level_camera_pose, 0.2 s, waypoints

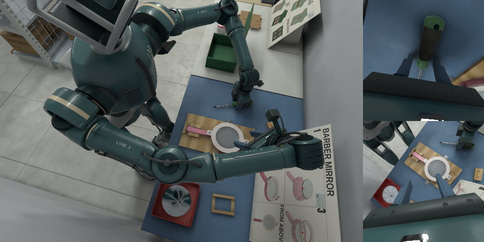R 211 577 228, -32 82 47, 84 1 54, 58. L 288 840 526, -1 100 0, 12 0 -99, 48. Base. Camera 856, 1 89 45, 100 -1 0
R553644307468582547584501554058 L572710381499600500512500401048 B500500500

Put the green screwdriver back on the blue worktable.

L572710381499600500512500401052
